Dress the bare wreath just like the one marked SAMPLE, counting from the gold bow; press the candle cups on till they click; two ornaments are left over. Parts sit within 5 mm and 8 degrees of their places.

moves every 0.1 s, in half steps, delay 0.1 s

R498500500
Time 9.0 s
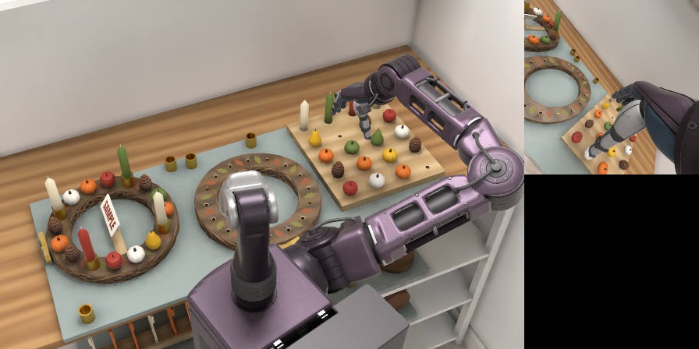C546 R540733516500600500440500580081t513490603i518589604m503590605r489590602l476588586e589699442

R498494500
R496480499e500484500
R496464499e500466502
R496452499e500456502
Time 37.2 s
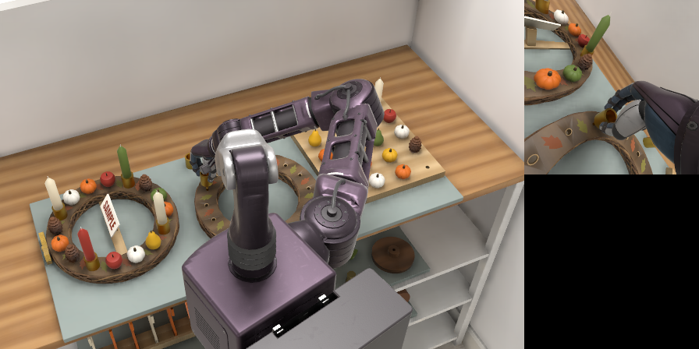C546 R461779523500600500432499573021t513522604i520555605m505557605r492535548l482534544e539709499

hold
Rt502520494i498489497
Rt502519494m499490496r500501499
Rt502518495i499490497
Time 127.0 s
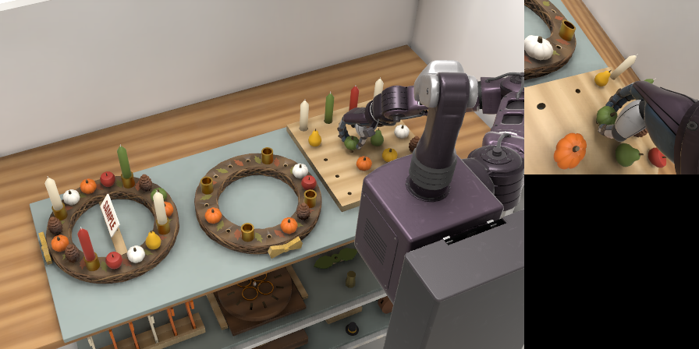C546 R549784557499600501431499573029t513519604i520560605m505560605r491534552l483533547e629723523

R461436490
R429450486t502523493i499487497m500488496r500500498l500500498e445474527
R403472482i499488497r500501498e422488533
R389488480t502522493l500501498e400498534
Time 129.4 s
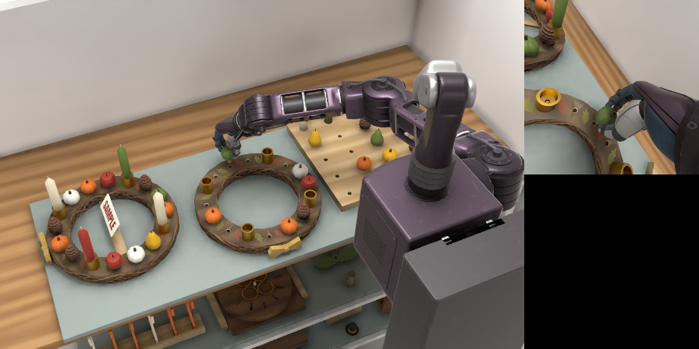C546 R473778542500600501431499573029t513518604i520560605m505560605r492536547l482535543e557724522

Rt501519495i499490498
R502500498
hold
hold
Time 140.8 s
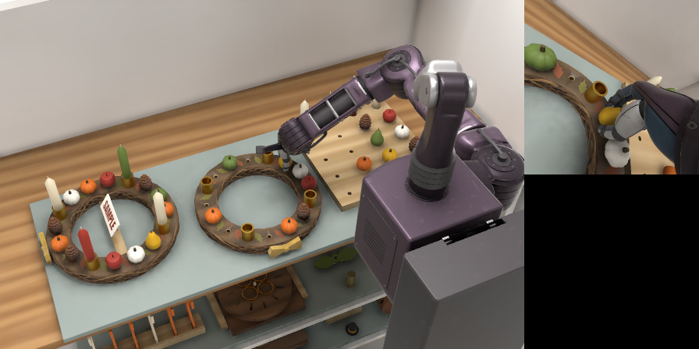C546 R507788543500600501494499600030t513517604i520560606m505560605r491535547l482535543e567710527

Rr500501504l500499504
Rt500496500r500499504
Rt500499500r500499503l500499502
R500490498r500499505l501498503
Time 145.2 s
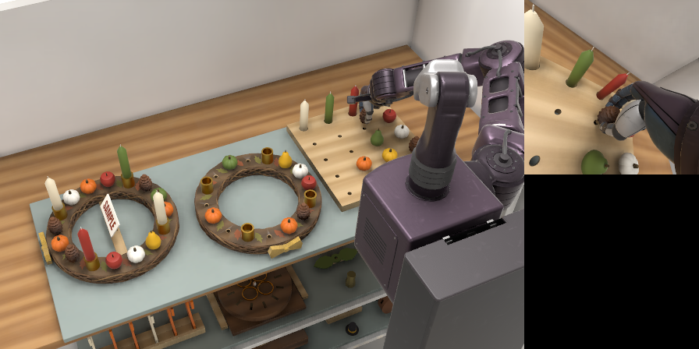C546 R560781578499600501494499600023t512523604i520559605m505558605r492534550l482533545e617708529

R430448466500488498500
R407474455500484498500r500501499l500501499
R395492452500482500500
R393498450498482500500
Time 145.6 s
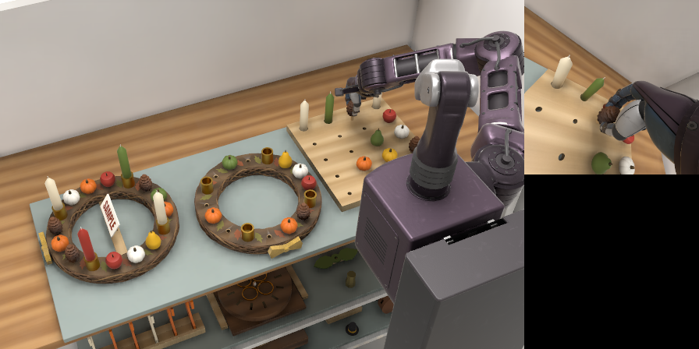C546 R547771572500600501486499599023t512523604i520559605m505558605r492534549l482534544e612703530

R393498450500480500500
R393498448500480500500m499488496r500501499l500501499e418494505
R391498448500478500500
R393498450500478500500
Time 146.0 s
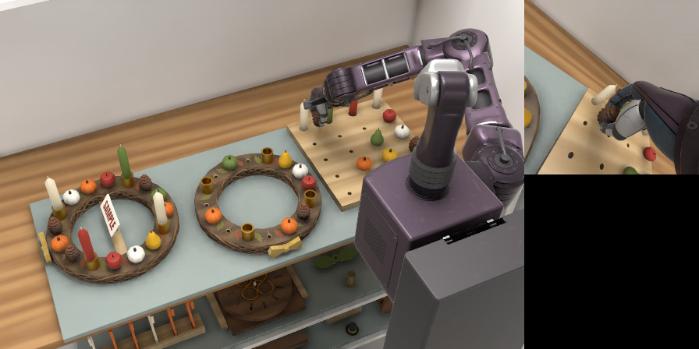C546 R526771562500600500472500596023t512523604i520559605m505558605r492535548l482535543e595703532

R395498450500478502500
R393498450500478502500
R393500450500480500500
R393500448500480500500
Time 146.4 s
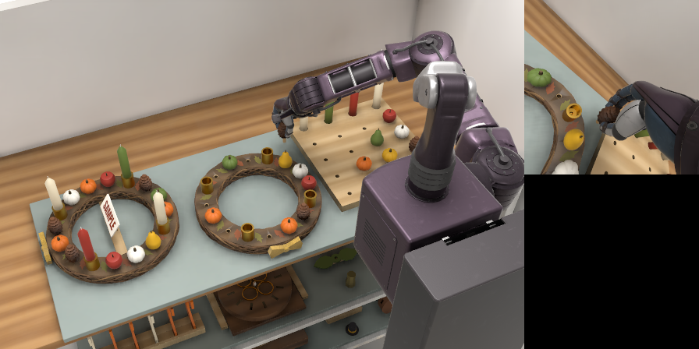C546 R504771552500600500458500591023t512523604i519559605m504558605r492535547l482535542e578704530

R393498448502480502500
R395498450502482502500
R397500452500484502500
R403504453500484500500e424544462
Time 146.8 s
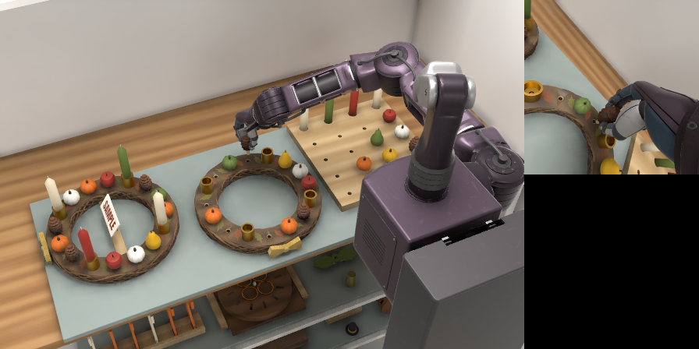C546 R482771541500600500446500584023t512523604i519559605m504558605r492535547l482535542e560707524

R424516462500488500500
R450526475502492502500e462556474
R477526489502496502500e487548487
R494522496e496536494
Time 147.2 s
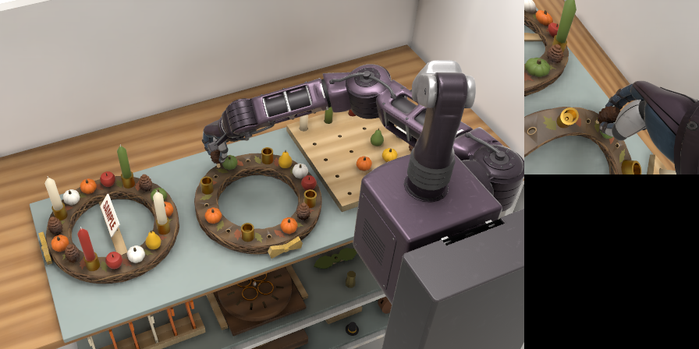C546 R466774534500600500439500579023t512523604i519559605m504558605r492535547l482535542e548715517

Re498518498
R500502498
hold
hold
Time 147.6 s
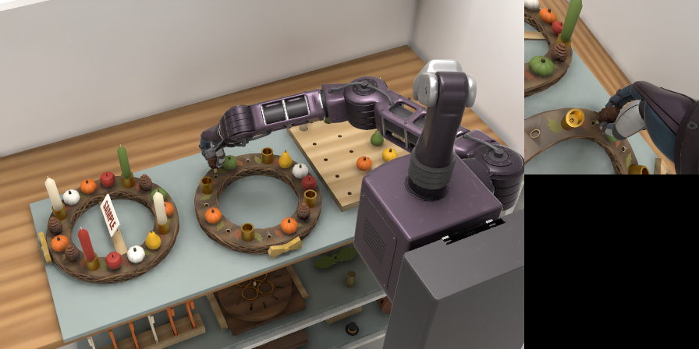C546 R465777533500600500438500579023t512523604i519559605m504558605r492535547l482535542e547720516

hold
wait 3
R502508498500498504500
R502516496498498508500e514522507
R502518498498500506500e510528503
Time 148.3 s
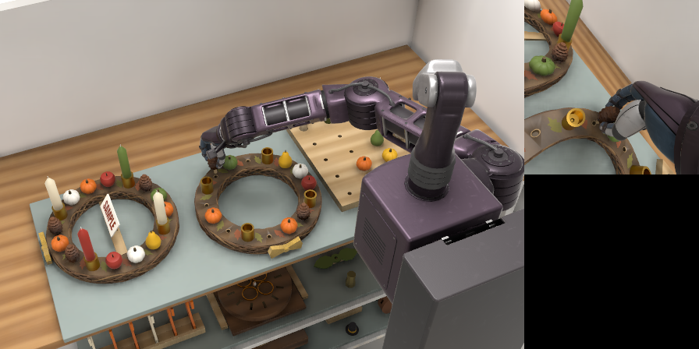C546 R465778533498600500437499578023t512523604i519559605m504558605r492535547l482535542e548721516

R502512500e504524500
R500508500e502518498
R500508500e502516498
R500506500e504514498
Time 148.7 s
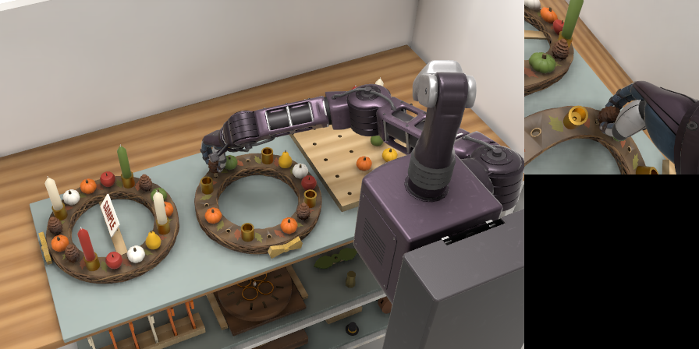C546 R466781534496600499438498578023t512523604i519559605m504558605r492535547l482535542e549725516

R500504498e500516496
hold
R500502496
hold
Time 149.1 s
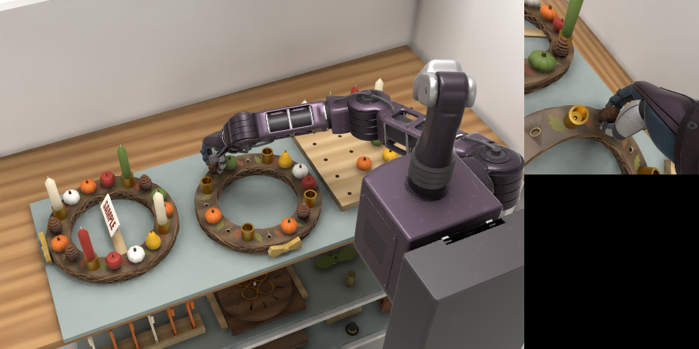C546 R466782534496600499438498578023t512523604i519559605m504558605r492535547l482535542e550728516

hold
hold
R500506498
R500516498
R500518498
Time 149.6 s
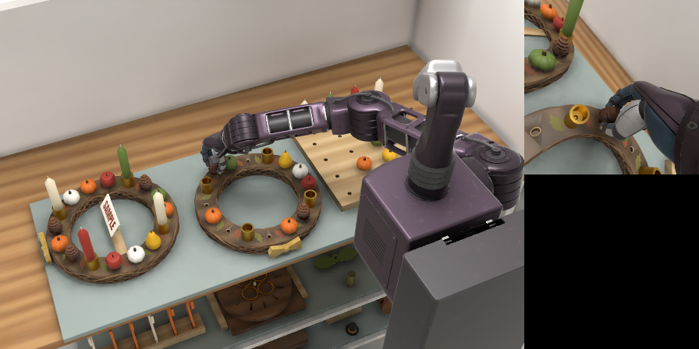C546 R466783534496600499438498578023t512523604i519559605m504558605r492535547l482535542e550729516

R500514498
hold
hold
hold
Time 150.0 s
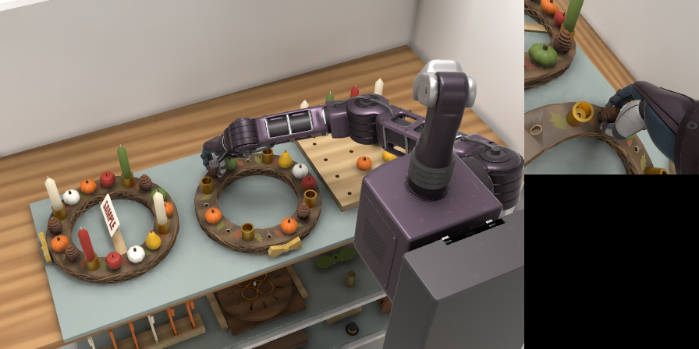C546 R466786534496600499438498578023t512523604i519559605m504558605r492535547l482535542e549730515

Rt501512497i500493498m500494498
Rt500499500i500499500m500499500
Rt500498500i500502500m500502500
Rt500497500i499505500m500504500
Rt500491500i500510500m500509500r500500501l500499501
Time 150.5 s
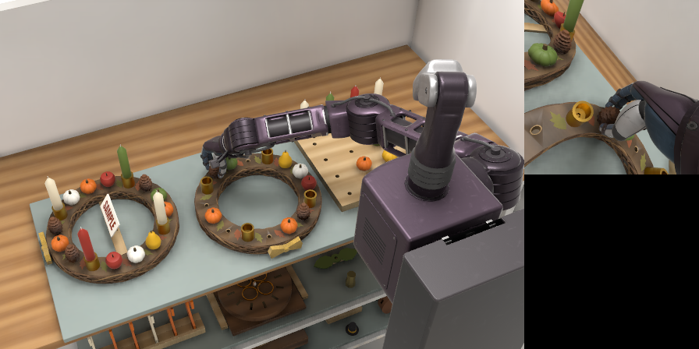C546 R466786534496600499438498578026t512520604i520559605m504559605r492535547l482535542e549730515

Rt501490500i500509500m501509500l500498504
Rt501493500i500503500m501505500r500499505l500499503
Rr500499504l501499505
R500488498
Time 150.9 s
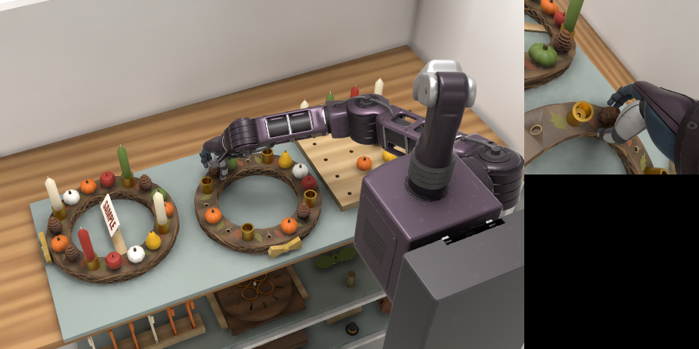C546 R466786534496600499438498578044t513512604i520569605m505568605r492535549l482534545e549730515

R500470498r500500502l501499503
R508444502500502500500l500499502
R520420507500504500500r500500502l500500502
R545414517500506500500l500500501
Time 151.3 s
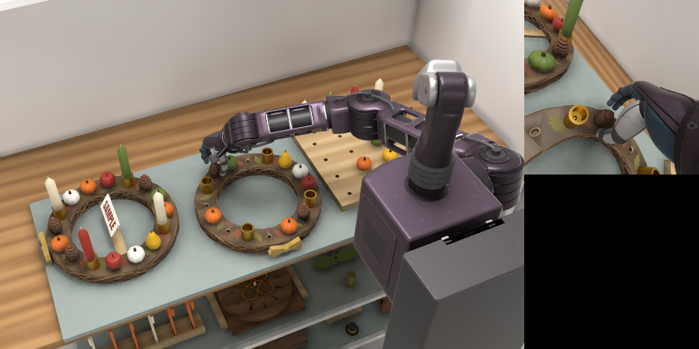C546 R466780534496600499438498579044t513511604i519567605m505567605r492534553l482533549e550727517

R572432528500508498500r500500502e567448544
R592458539500510498500e583454545
R603480544500512498500
R605494546500510498500e592476533
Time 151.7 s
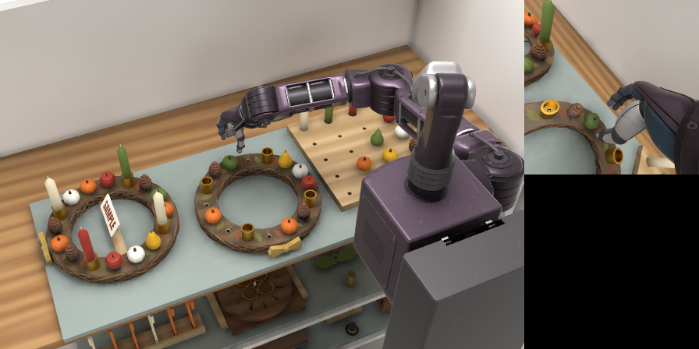C546 R479766540497600500443498582044t513511604i519567605m505567605r492534555l482533550e562717525

R605498546500510498500e592470527
R607500546500512498500
R607500544498512498500
R605498544498512498500
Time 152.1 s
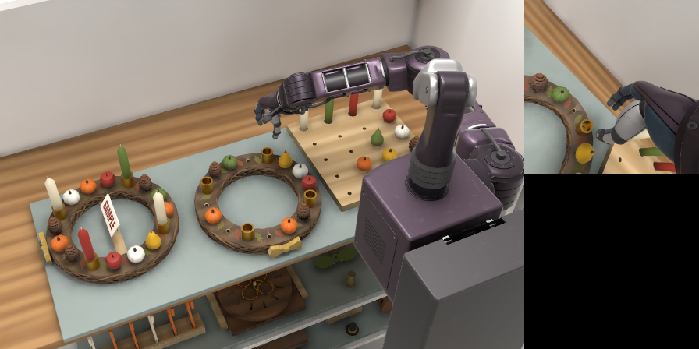C546 R500766550497600501449498586044t513511604i519567605m505567605r492534555l482533550e581712531

R603500544500512498500
R603500544500512498500
R603498544500512498500
R603498544500512498500
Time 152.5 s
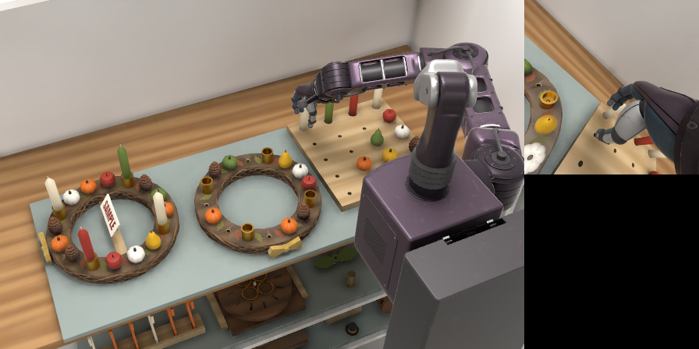C546 R522766560498600500457499590044t513511604i519567605m505567605r492534555l482533550e600711532

R605498544500514498500
R603500544500512498500
R603500544500512498500
R603500544500512498500
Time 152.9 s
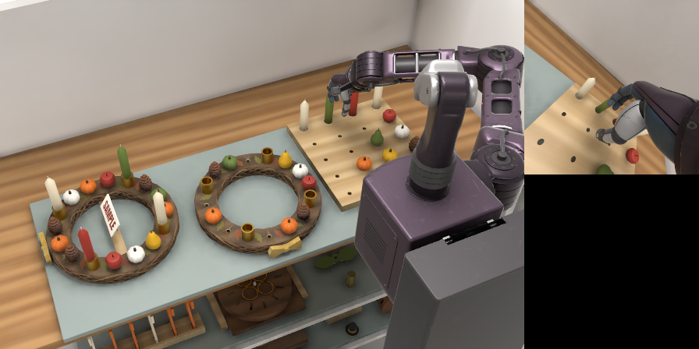C546 R543766570498600500465499594044t513511604i519567605m505567605r492534555l482533550e617711529

R603498544500510498500
R601506544500510498500
R599522542502510500500
R580550533502508500500
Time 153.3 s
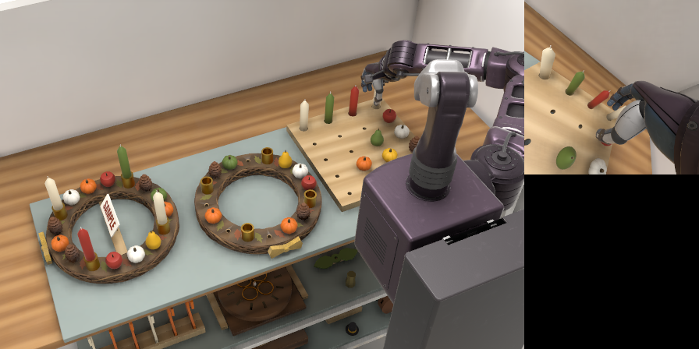C546 R564766580499600500472500596044t513511604i519567605m505567605r492534555l482533550e629712524

R549576521500506498500
R523584509500504498500
R506574502
R500550498
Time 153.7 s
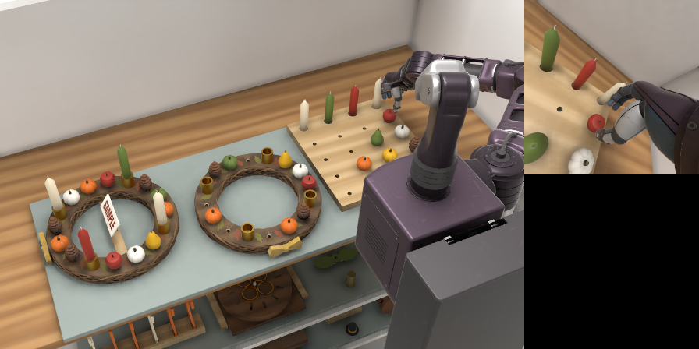C546 R576780585500600500476500597044t513511604i519567605m505567605r492534555l482533550e633717522

R498530498
R498516498
hold
hold
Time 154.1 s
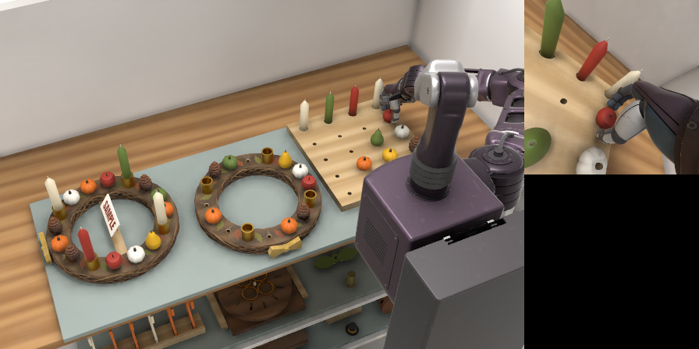C546 R576788586500600500476500597044t513511604i519567605m505567605r492534555l482533550e631721522

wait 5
R498498498
hold
hold
Rt500511500i500490500m500490500
R500500496t500507500i500497500m500497500
Rt500504500i500497500m500497500
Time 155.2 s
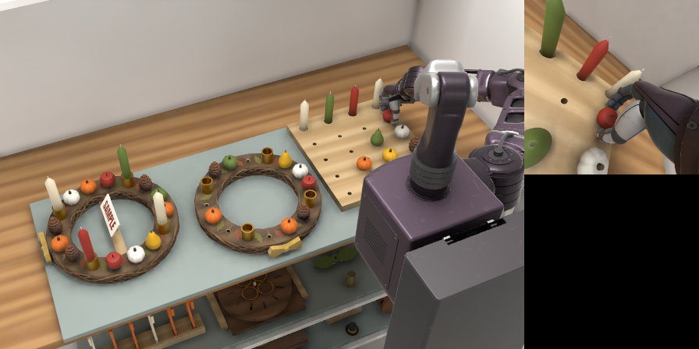C546 R576788586500600500476500597040t513513604i519565605m505566605r492534555l482533550e631721522

R500498496i500496500m500495500
Rt500508499m500494499r500500499l500500499
Rt501518495i499490498m500491497r500500497l500500498
Rt502526492i499489497m499490496
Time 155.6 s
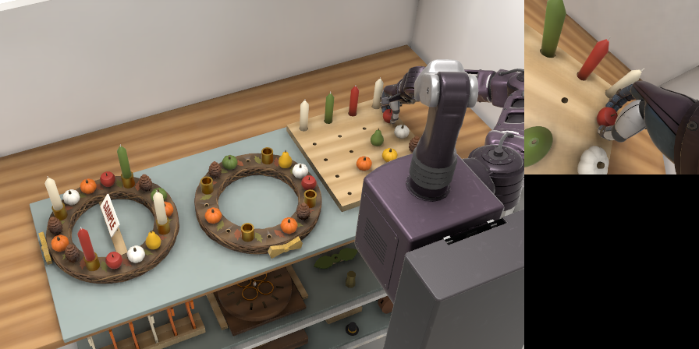C546 R576788585500600500476500597031t513517604i520560605m505560605r492534555l482533550e632721522

Ri499489497l501500498
R498488498t502525492i499486496m500487496r499500498l501501498
R498476496r499500498
R500464496r500500498l500500498
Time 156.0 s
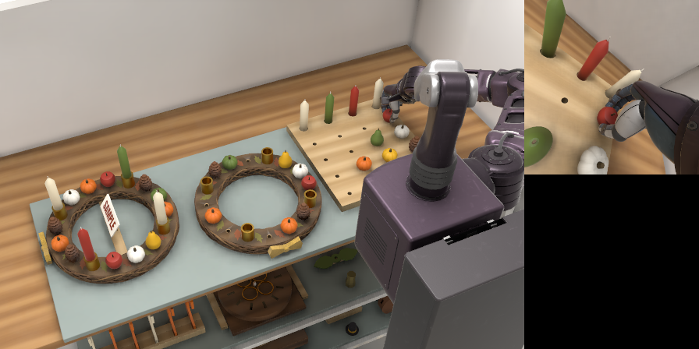C546 R576787585500600500476500597026t513520604i520559605m505559605r492534552l483533547e632721522

R498454496i498487497r500500498l500500498
R490436493500496500500t502522493i498489497m499489496r500500498
R479424485500490500500t502520494i498490497m499490496r500500498l500500498
R456426470500486500500t502518495i499491497m499491497r500501498l500501498
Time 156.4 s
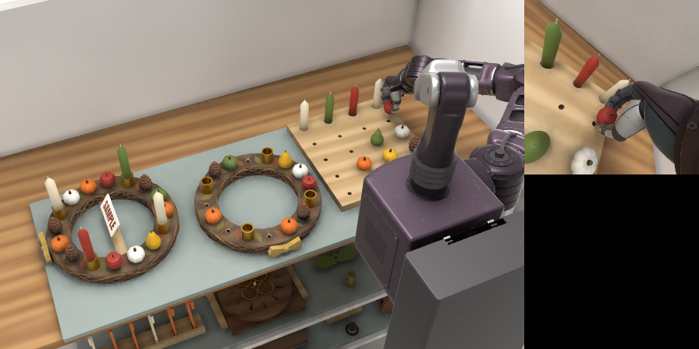C546 R576778585500600500476500597026t513520604i520558605m506559605r492534550l482533545e633717522

R431440456500484500500t502517496i499491498e487472511
R413462445500482500500m500492498
R404480441500482500500t502518495m500492497r500501499l500501499
R402494440500480500500
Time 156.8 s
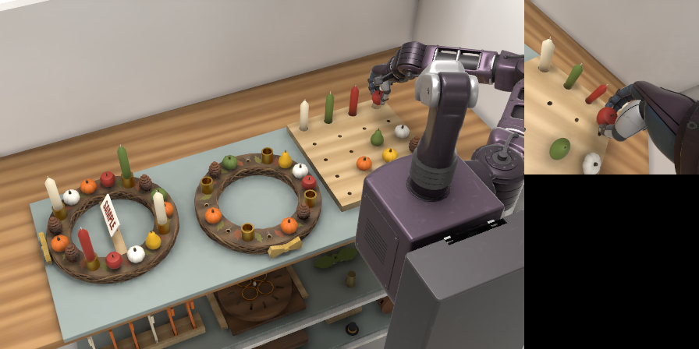C546 R564766577500600501465499594027t513519604i520558605m505558605r492535548l482534543e631712523

R404498439500480500500t502517496
R404500437498478500500
R406500439498478500500
R404500439500476500500t501518495
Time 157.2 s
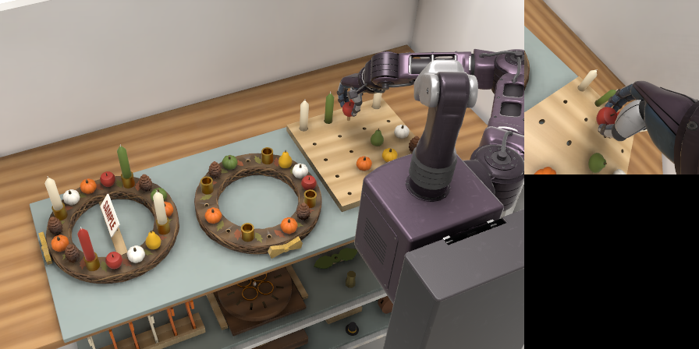C546 R544765565500600501452499588027t513519604i520558605m505558605r492536547l482535542e621712528

R404498439500476500500e433496520
R404498437500476500500e429494516
R404498437500476500500
R404500437500476500500
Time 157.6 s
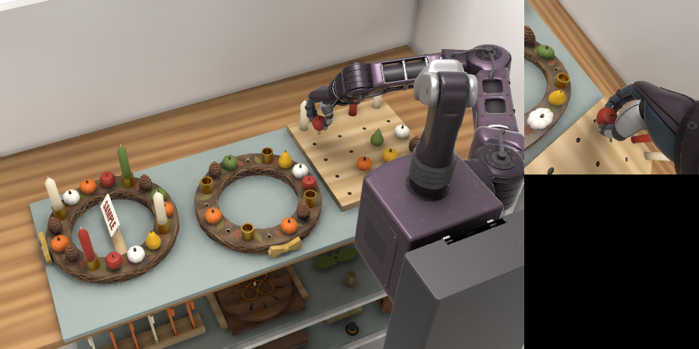C546 R525765552500600500438500579027t513519604i520558605m505558605r492536547l482535542e607712531

R404498439500476500500
R404498439500476502500
R404498437500476502500
R406500439500478500500
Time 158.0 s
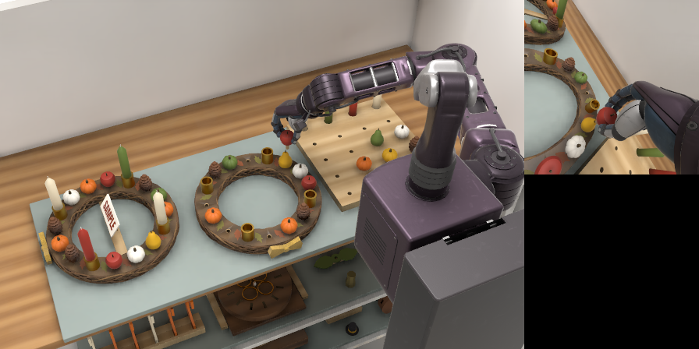C546 R506765540500600500426500567027t513519604i520558605m505558605r492536547l482535542e590712532

R404500437500478500500
R404500437500480500500
R404498437500480502500
R404500437500480502500
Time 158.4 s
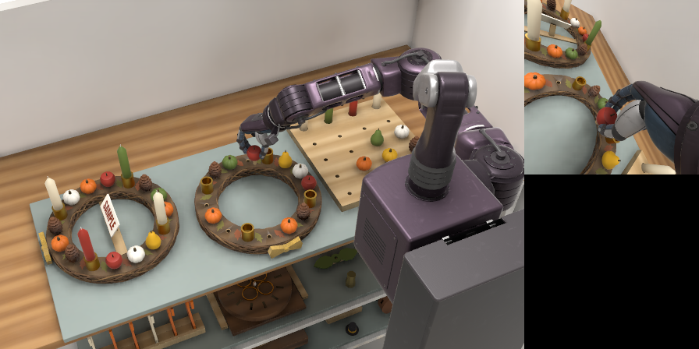C546 R487765527500600500416500555027t513519604i520558605m505558605r492536547l482535542e572713529

R406504439502480502500
R413520445502482500500e423536458
R427536452500486500500e435558458
R454548469500490502500e460564468
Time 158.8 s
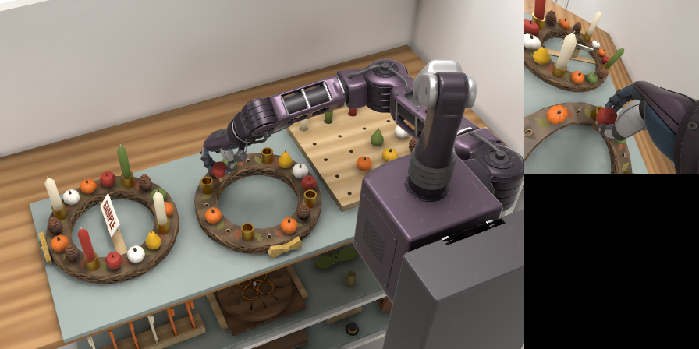C546 R468767515500600500409500542027t513519604i520558605m505558605r492536547l482535542e555716521

R477546483502492502500e481552479
R494536494e495532490
R498524498500498502500e500516496
R500514498
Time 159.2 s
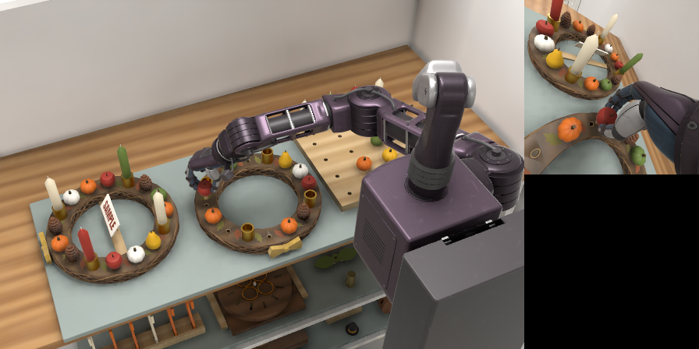C546 R461776511500600500407500537027t513519604i520558605m505558605r492536547l482535542e549726516

Rm500493498
hold
hold
hold
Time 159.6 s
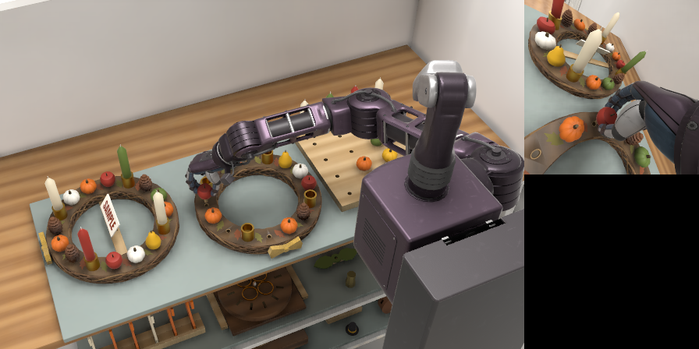C546 R461778511500600500407500537027t513519604i520558605m505559605r492536547l482535542e549727516

hold
R502500500
Rt501517496
hold
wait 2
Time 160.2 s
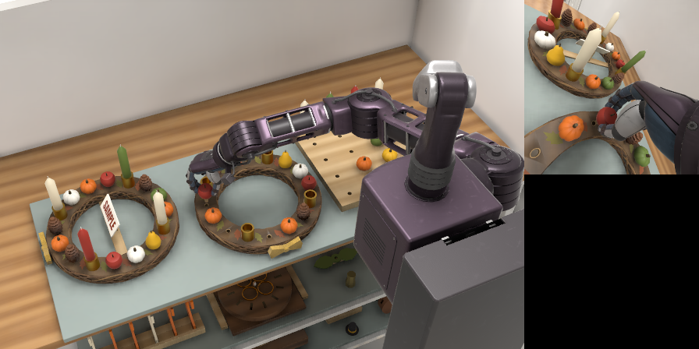C546 R461778511499600500407499537027t513519604i520558605m505559605r492536547l482535542e549727516

Rt502516496m500493498
Ri498492498m500494498
Rt502515496
Rt501515496
hold
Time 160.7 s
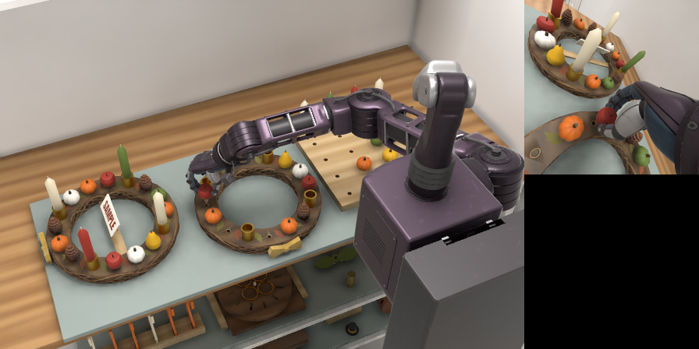C546 R461778511500600500407500537027t513519605i519559605m506559605r492536547l482535542e549727516

Rt501517495m500493498
R500502498t501518495i499491497
R500508498i499490497
R500512498m499492498
R500512498t501519494i499489497m499491497
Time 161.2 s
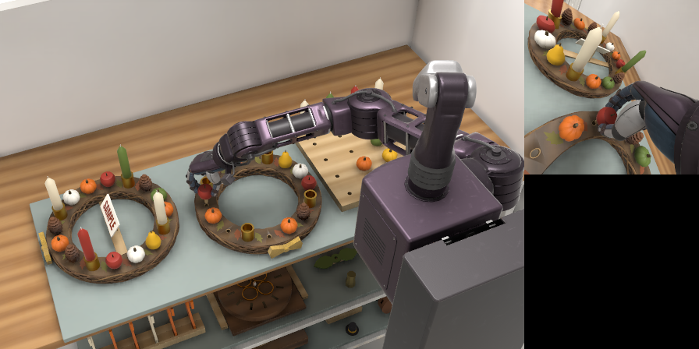C546 R461778511500600500407500537027t513520604i519559605m506559605r492536547l482535542e549728516

R500508498t502520494
R500506498m500491497
R498506500
R500506498
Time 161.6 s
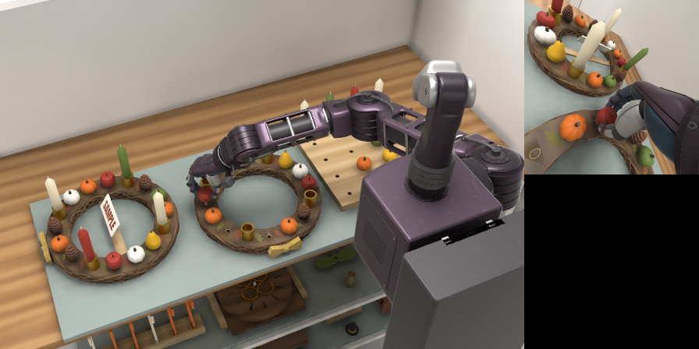C546 R461781511500600500407499537026t513520604i520559605m505559605r492536547l482535542e549729516

R500506498
Rt501518494m500492497
hold
hold
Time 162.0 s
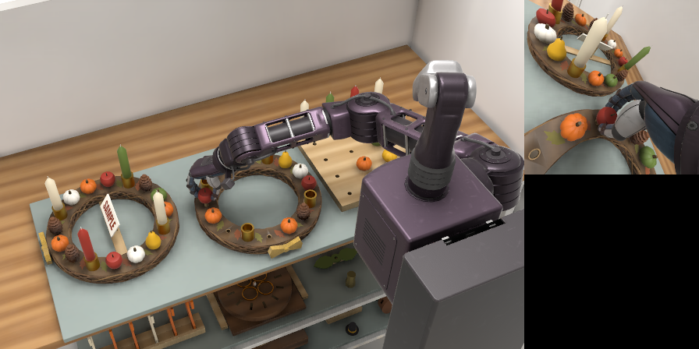C546 R461782511500600500407500537026t513520604i520559605m505559605r492536547l482535542e549729515

R500508498t501520494
R502516498t501521494i499489497m500491497
R502518498t501522493i499488497m500490497e499522490
R500514498e501522490
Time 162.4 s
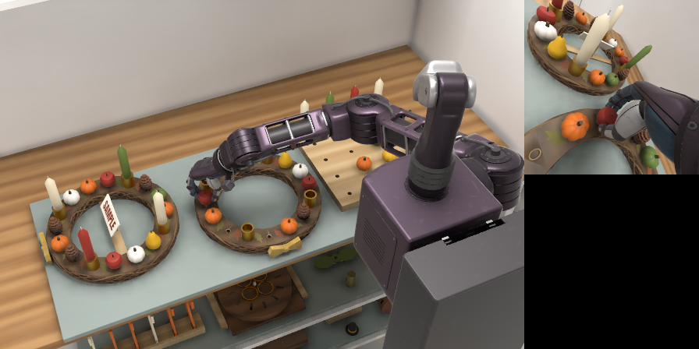C546 R461783511500600500407500537026t513520604i520559605m505559605r492536547l482535542e549730515

R500508498e500516492
R500504498t502521494i498489497
hold
Rt502519495i498490497m500491497
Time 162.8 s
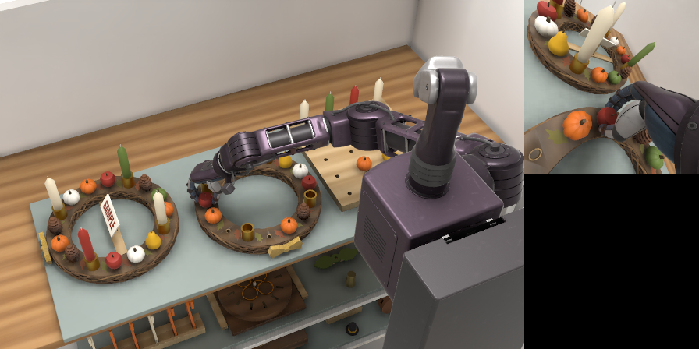C546 R461785511500600500407500537026t512520604i520558605m505559605r492536547l482535542e549733514

Rm500492497
Rt501510498i500495499m500496499
Rt500501500i501500500m499500500
Rt500498500i500502500m500502500
